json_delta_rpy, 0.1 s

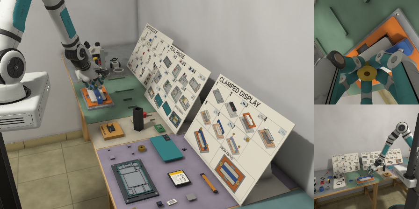R 342 458 108, 31 48 -82, -94 2 -34, 22, tips 0 -18 146, 19 -6 146, 11 16 146, -12 16 146, -18 -6 146. Base. Camera 369 -1043 747, 16 88 -46, 98 -18 -1

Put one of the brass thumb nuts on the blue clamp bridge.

{"arm": {"position": {"x": -2.6, "y": 8.4, "z": 0.1}, "rotation": {"roll": -1.6, "pitch": -0.2, "yaw": 2.7}, "grip": 0.05}}
